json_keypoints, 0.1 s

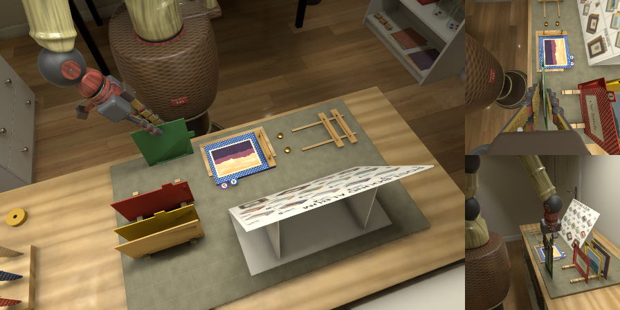R 417 -81 196, -1 41 -91, 100 4 1, 14. Base. Camera 943 12 831, -51 11 -85, 28 96 -4
{"arm": {"points": [418.4, -130.3, 304.9, 400.2, -81.2, 195.5, 434.2, -79.9, 195.8]}, "base": [0.0, 0.0, 0.000]}

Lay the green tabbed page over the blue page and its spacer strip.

{"arm": {"points": [418.3, -130.2, 304.4, 407.1, -80.5, 195.4, 427.1, -79.7, 195.5]}, "base": [0.0, -0.1, 0.000]}
